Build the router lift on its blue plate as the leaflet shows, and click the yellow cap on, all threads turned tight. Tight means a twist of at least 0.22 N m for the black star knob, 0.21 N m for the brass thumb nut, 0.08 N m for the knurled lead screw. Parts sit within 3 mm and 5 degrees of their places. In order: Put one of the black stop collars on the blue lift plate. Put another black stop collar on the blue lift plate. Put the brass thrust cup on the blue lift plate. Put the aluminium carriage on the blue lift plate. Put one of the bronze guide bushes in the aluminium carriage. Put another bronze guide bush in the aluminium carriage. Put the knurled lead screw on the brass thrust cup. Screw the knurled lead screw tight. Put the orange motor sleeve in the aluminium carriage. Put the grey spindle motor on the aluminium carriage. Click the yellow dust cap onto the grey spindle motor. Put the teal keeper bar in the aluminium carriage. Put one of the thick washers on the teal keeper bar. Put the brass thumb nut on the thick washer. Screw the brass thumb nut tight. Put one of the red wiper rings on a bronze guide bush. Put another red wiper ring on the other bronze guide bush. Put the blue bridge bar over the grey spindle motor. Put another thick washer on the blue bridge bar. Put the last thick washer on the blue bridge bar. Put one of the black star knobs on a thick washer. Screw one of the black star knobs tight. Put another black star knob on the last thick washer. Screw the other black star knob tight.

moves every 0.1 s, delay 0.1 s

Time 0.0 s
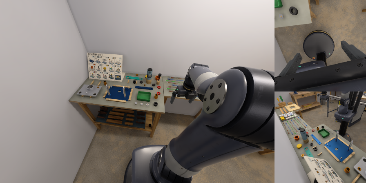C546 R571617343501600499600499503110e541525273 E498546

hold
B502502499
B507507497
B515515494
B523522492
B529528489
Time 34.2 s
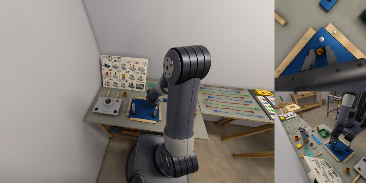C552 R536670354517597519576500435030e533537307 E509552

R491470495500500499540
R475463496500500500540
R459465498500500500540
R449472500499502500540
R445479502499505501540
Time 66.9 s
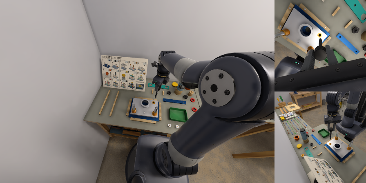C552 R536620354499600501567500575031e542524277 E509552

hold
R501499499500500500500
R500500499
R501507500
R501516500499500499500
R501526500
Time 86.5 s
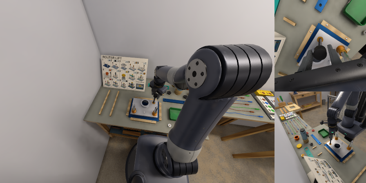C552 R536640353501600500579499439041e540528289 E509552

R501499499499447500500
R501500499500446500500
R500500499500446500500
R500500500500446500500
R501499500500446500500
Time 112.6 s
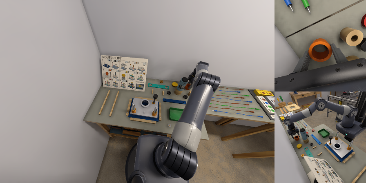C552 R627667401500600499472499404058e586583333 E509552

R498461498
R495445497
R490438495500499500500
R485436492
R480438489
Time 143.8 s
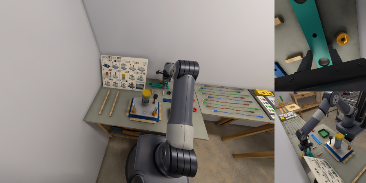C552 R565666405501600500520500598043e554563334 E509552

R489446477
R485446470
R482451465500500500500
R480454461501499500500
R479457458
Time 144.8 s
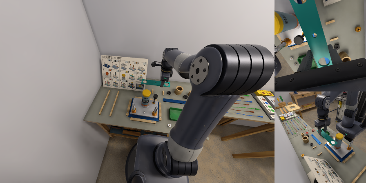C552 R545621366502600503517496598043e543528291 E509552

R472478446500499500500
R471488445500499500500
R472499446
R476519453500499501500
R481536463
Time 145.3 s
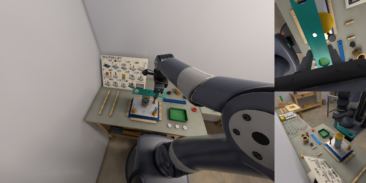C552 R528617336502600505516494599043e543523258 E509552

R489540478500500500500
R495535491
R499520498
hold
R501500500
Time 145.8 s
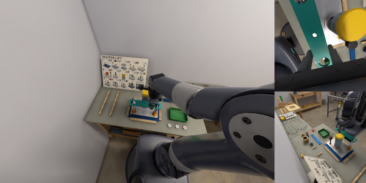C552 R525632330502600505516494599043e542523261 E509552

hold
R501501500
R501510499500500501500
R501521499
R500529500501500501500
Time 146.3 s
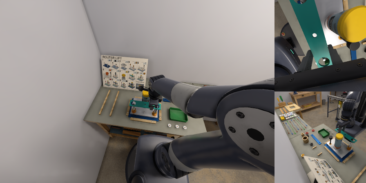C552 R525635330502600505516494599043e542523263 E509552

R500534500
R501535500
R501533500
R501526500
R500518500
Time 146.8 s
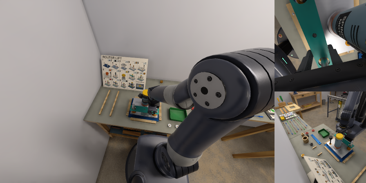C552 R525653330501600506516494599043e537525279 E509552

R500514499
R501514499
R501514499
R500513499
R500507499
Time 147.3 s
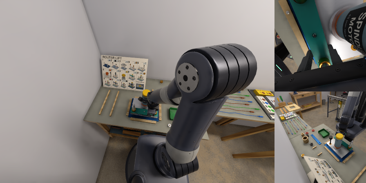C552 R525662330501600506516494598043e534528290 E509552

hold
R501501500
hold
R501501500500500500510
R501501500500500500509
hold
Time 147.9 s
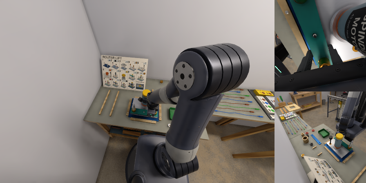C552 R525663330501600506517494598048e534529290 E509552

hold
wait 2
R499486490500496501500
R500472479500492502489
R510470464499484503500
R521476455498477504500
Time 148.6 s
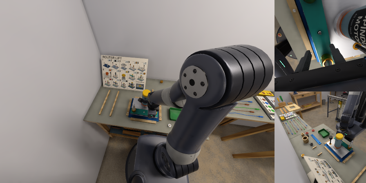C552 R525655324499600506507494600045e539524275 E509552

R533490462497474505500
R543503474497473505500
R549513486496473504500
R553521492496473504500
R551525498496475503500
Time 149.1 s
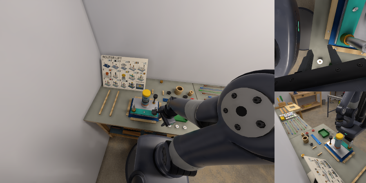C552 R543654309489599498463498593041e544523268 E509552

R541526501496481502500
R527521502497487501500
R513511501
hold
hold
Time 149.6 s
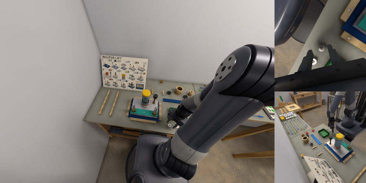C552 R561664308486598488437500578041e556528287 E509552

hold
hold
hold
R500501501
hold
hold
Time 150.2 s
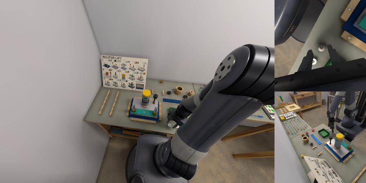C552 R561665308486598488437500578041e556528288 E509552

hold
R499508500
R497516500
R497516500
R499511500
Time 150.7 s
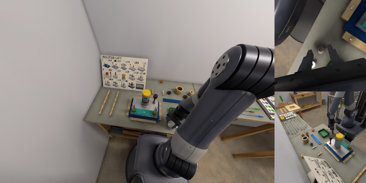C552 R560669308486598488437500578041e558530292 E509552

R500506499
hold
hold
R500500500500500500460
hold
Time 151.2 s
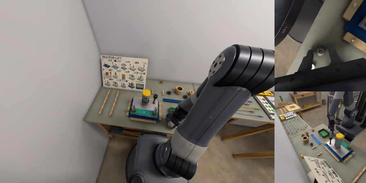C552 R560672309486598489437500578041e559532296 E509552

hold
hold
hold
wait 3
R494483501500507500500
R485465503500516500500
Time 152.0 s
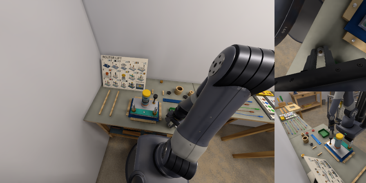C552 R560671308486598488438501579021e557531293 E509552

R468456506501528501500
R458457509500537500500
R454462511500541501500
R454468513500541501500
R455475515500540501500
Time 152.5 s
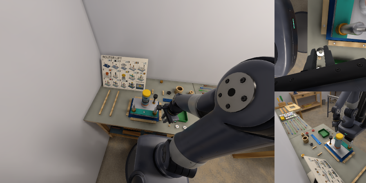C552 R541649313484599499495500600021e543523264 E509552

R455481517500539501500
R457489520500538501500
R458505528501539501500
R463520533501538501500
R478529528500529502500
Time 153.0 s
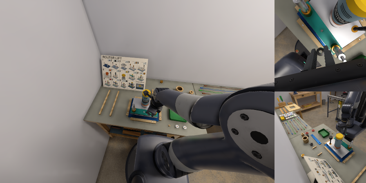C552 R520644324488599510558499582021e541523265 E509552

R492530518500519501500
R499519509501510500500
hold
hold
hold
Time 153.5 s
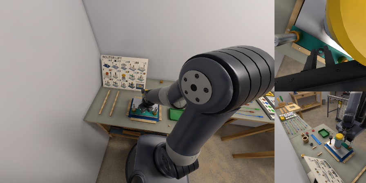C552 R514655332491599514580499560021e535526282 E509552

R500506501
R500513501
R501515500
R501512499
R501507500
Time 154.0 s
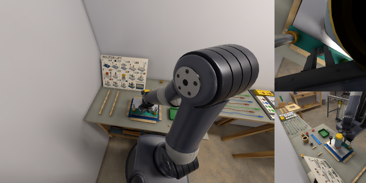C552 R514659332491599514580499560021e533527287 E509552

hold
hold
R500501500500500500514
hold
hold
